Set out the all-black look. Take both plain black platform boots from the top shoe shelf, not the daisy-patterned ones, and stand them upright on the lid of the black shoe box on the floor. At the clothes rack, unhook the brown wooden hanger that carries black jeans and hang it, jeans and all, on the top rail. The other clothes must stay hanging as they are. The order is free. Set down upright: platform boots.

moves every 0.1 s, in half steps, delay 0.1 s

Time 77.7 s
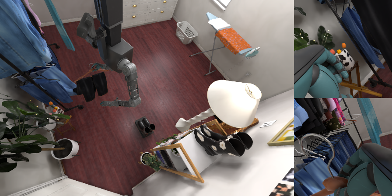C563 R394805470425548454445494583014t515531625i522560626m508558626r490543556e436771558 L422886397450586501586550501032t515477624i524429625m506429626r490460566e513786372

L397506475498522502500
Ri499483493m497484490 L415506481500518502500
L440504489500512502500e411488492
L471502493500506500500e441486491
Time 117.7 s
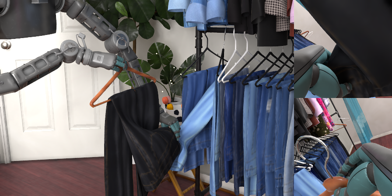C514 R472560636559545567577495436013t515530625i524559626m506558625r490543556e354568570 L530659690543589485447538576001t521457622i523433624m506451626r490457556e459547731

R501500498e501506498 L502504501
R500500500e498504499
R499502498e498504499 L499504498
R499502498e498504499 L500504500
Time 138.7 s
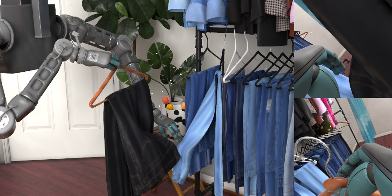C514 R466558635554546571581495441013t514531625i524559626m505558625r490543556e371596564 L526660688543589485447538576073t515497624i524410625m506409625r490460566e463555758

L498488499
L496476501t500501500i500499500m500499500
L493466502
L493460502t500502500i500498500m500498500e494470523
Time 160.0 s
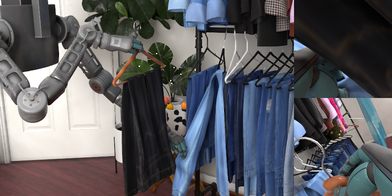C514 R488544648555540573581495441013t516532624i522560626m506559626r490543556e399581567 L538683689543589485447538576002t511467624i517450625m507450626r490457556e437596733

R502484499e512478485
R502486499e512480487
R502486501e510484492
R502484501e509490498
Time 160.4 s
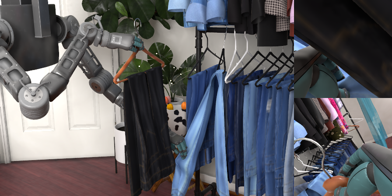C514 R488541648555540573581495441013t515532624i522560626m506559625r490543556e402577565 L538683689543589485447539576002t512467624i517450625m507450626r490457556e437596733

R502484501e508492502
R502484501t503532486m500487494e508494502
R502484501502500499500e508494502
R501484502
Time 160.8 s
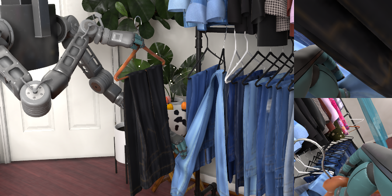C514 R489539648555540573581495441013t515532624i522560626m506559625r490543556e404575565 L538683689543589485447538576002t512467624i517450625m507450626r490457556e437596733

R501484502
R502484501
R502486499
R502484499
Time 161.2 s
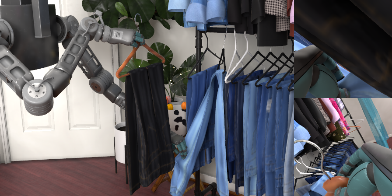C514 R489536649555539574581496442013t514532624i522560626m507559626r490543556e405574566 L538683689543589484447539576002t513467624i517450625m507450626r490457556e437596734

R502484501
R502484501
R499500498 L500500500
hold
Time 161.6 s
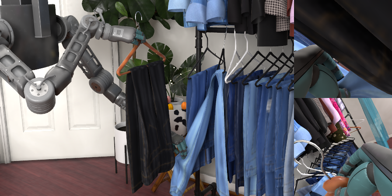C514 R490534650555539573581496441013t514532624i522560626m507559626r490543556e407573567 L538683689543589484447539576002t513467624i517450625m507450626r490457556e437596734

hold
hold
hold
hold
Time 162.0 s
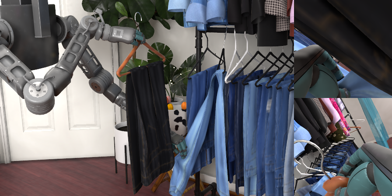C514 R490535649555539573581496441013t514532624i522560626m507559626r490543556e406574566 L538683689543589485447539576002t513467624i517450625m507450626r490457556e437596734

hold
hold
hold
hold
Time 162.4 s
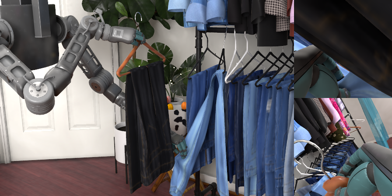C514 R490535649555539573581496441013t514532624i522560626m507559626r490543556e406574566 L538683689543589485447539576002t513467624i517450625m507450626r490457556e437596734

hold
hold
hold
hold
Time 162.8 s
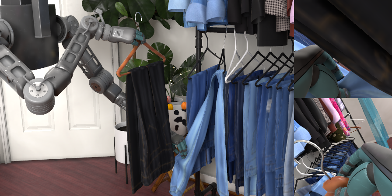C514 R490535649555539573581496441013t514532624i522560626m507559626r490543556e406574566 L538683689543589484447539576002t513467624i517450625m507450626r490457556e437596734

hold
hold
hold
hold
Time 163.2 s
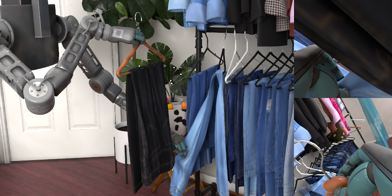C514 R490535649555539573581496441013t514532624i522560626m507559626r490543556e406574566 L538683689543589484447539576002t513467624i517450625m507450626r490457556e437596734

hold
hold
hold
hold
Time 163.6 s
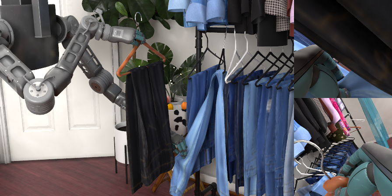C514 R490535649555539573581496441013t514532624i522560626m507559626r490543556e406574566 L538683689543589484447539576002t513467624i517450625m507450626r490457556e437596734

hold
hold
R492500492 L502498501
R485504486 L503494503
R478508480 L505488505
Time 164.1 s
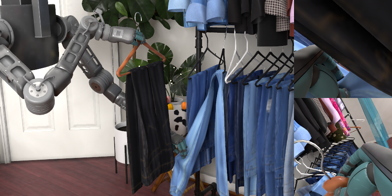C514 R489535649555539574581496442013t514532624i522560626m507559626r490543556e406574566 L538682689543589484447539576002t513467624i517450625m507450626r490457556e437596734

R473510476498500499500 L505482505
R470514473t505531486i498483493m498486493 L508478508
R470516473498500501500 L508478508
R472514474e470506471 L506480508
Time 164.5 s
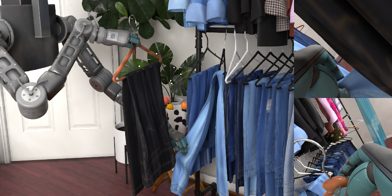C514 R484538644555540573581495441013t514532624i522560626m507560626r490543556e400577562 L539679691543589485447538576002t512467624i517450625m507450626r490457556e437595738

R472514474e468504471 L508480508
R472514474498500499500 L508478508
R470514473498500501500 L508478508
R472512474 L508478508
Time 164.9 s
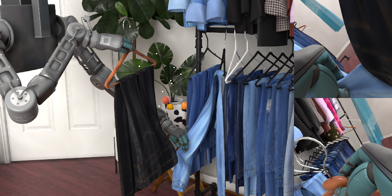C514 R478542639555541573581495441013t515532624i522560626m505559626r490543556e393579556 L541675692543589485447538576002t512467624i517450625m507450626r490457556e437593742

R472514474498502501500 L508478508
R472514474t504531487m500485493 L509478506
R472512474498500501500 L508480508
R477510477 L507482506
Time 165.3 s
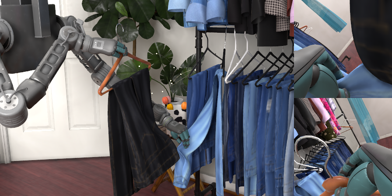C514 R471546634555543572581495441013t515532624i522560626m506560626r490543556e385581551 L542670694543589485447538576002t512467624i517450625m507450626r490457556e438590747

R484506483e476496479 L505488505
R492502492e489494487 L505492503
L504496501
hold
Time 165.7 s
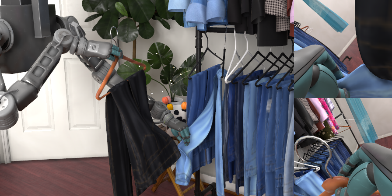C514 R467548630555543572581495441013t514532624i522560626m506560626r490543556e380580547 L543668695543589485447538576002t512467624i517450625m507450626r490457556e439589749

hold
hold
Li502514494
Lt506475490i503510496m498509494r500501502
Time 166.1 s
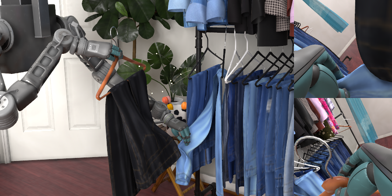C514 R468548630555543572581495441013t514532624i522560626m506560626r490543556e380580547 L543668695543589485447538576002t512467624i517450625m507450626r490457556e439589749

Rt504530487m499484491 Lt504495498i505494500m500491499r500501505
Lt503513500i505476501m500479500r500502509
Lt501519501m501475500r500502508
Lt500522500i501480499m500479500r500501506
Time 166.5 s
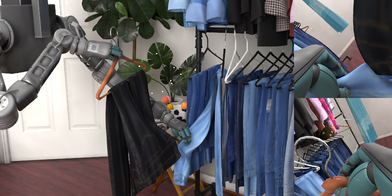C514 R468548630555543572581495441013t514532624i522560626m507560626r490543556e380580547 L543668695543589485447538576011t515467623i523441625m506441625r490459561e439589749

Li501490499m500490499
Lt500503500i500496500m500498500
Lt500498500
hold
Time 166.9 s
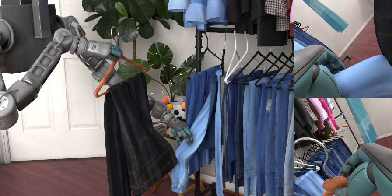C514 R468548630555543572581495441013t514532624i522560626m507560626r490543556e380580547 L543668695543589485447538576051t515488624i524421625m506422625r490460567e439589749

Lt500498500
L498496499
L493490496
L487484494
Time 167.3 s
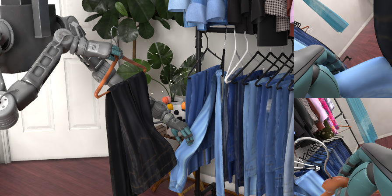C514 R468548630555543572581495441013t514532624i522560626m507560626r490543556e380580547 L543667695543589485447538576047t515485624i523422626m506422626r490460567e439589749

L481480493
L479476492
L478476490
L480476491
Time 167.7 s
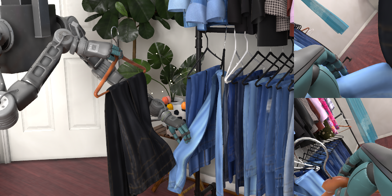C514 R468548630555543572581495441013t514532624i522560626m507560626r490543556e380580547 L539663694543589485447538576047t515485624i523422626m506422626r490460567e438585756

L480476491
L483480493
L487486494
Rt505530488m498483491 L493492496
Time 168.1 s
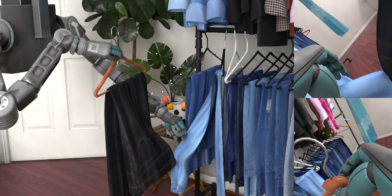C514 R468548630555543572581495441013t514532624i522560626m507560626r490543556e380580547 L535658692543589485447538576047t515485624i523422626m506422626r490460567e438580762

hold
hold
hold
hold
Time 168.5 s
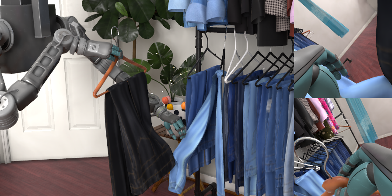C514 R468548630555543572581495441013t514532624i522560626m506559626r490543556e380580547 L534658692543589485447539576047t515485624i523422626m506422626r490460567e438578763

hold
hold
hold
hold
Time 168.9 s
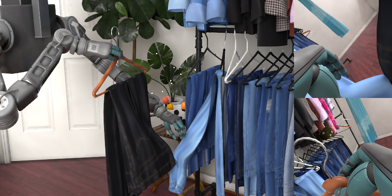C514 R468548630555543572581495441013t514532624i522560626m506559626r490543556e380580547 L534658692543589485447539576047t515485624i523422626m506422626r490460567e438578763

hold
hold
hold
hold
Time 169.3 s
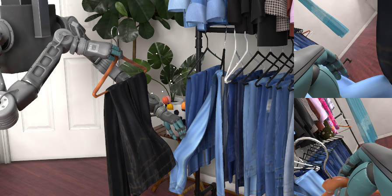C514 R468548630555543572581495441013t514532624i522560626m506559626r490543556e380580547 L534658692543589485447539576047t515485624i523422626m506422626r490460567e438578763

hold
hold
Ri499484494m499483490
hold
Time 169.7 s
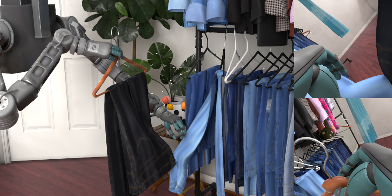C514 R468548630555543572581495441013t514532624i522560626m506559626r490543556e380580547 L534658692543589485447539576047t515485624i523422626m506422626r490460567e438578763

hold
hold
hold
hold
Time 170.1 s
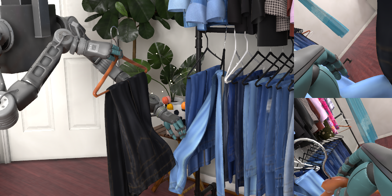C514 R468548630555543572581495441013t515531624i524559626m508559626r490543556e380580547 L534658692543589485447539576047t515485624i523422626m506422626r490460567e438578763

Rt504531487i497486494
hold
L501500498m500499500
L496506491
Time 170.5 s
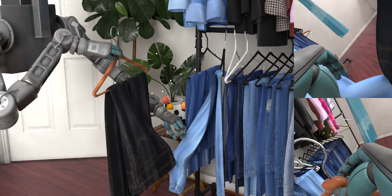C514 R468548630555543572581495441013t515531624i523559625m508559625r490543556e380580547 L534658692543589485447539576047t515485624i523422626m506422626r490460567e438578763

L489516480t500501500i500499500m500498500
L480530468
L474540458t500502500i500498500m500498500
L473546454
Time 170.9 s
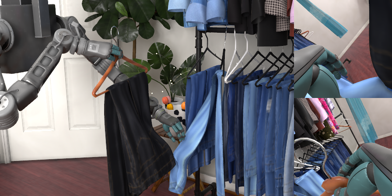C514 R468548630555543572581495441013t515531624i523559625m508559625r490543556e380580547 L532661688543589485447539576049t515485624i523421626m506421626r490460567e437581761

L477546455
L489540464
L498534475
L507532483
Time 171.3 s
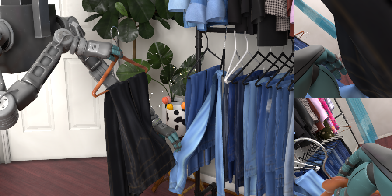C514 R468548630555543572581495441013t515531624i523559625m508559625r490543556e380580547 L527670679543589485447539576051t515486624i524420625m506420626r490460567e434589752

L508532486
L507526487
L505518489
L503510495
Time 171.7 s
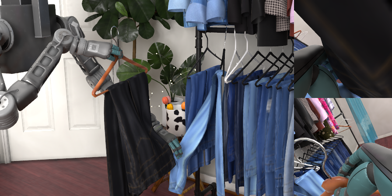C514 R468548630555543572581495441013t515531624i523559625m508559625r490543556e380580547 L528677676543589484447539576052t515486624i523420625m506420626r490460567e431596743

hold
Rt505531487i498486495m497483490
hold
hold
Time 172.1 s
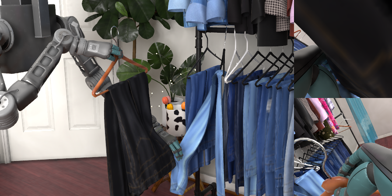C514 R468548630555543572581495441013t515531624i523559625m509559625r490543556e380580547 L528678676543589485447539576052t515486624i523420625m506420626r490460567e431597741

Ri498487495m495482489
hold
Rm498483490
Rt505531487m505489494
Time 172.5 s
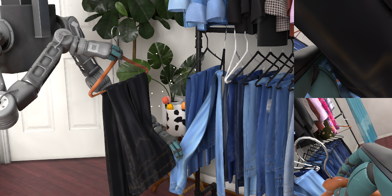C514 R468548630555543572581495441013t514531624i524559626m500557624r490543556e380580547 L528678676543589485447539576052t515486624i523420625m506420626r490460567e431597741

Ri498486494m503488493
Rt503532487i497487495m498485492 Lt500495500i500505500m500505500
hold
Lt500495500i500505500m500505500
